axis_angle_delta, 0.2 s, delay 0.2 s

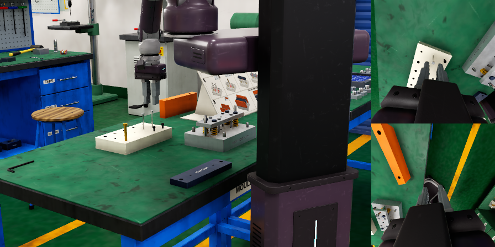R 329 -453 179, 1 0 -100, -63 -78 -1, 26. L 529 127 126, 0 0 -100, -76 -65 0, 22. Base. Camera -1123 713 487, 89 -38 -25, -40 -92 -2

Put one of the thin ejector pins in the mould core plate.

right position: 0.0 0.0 0.0
left position: -0.1 0.0 -2.7
base: 0.0 0.0 0.0
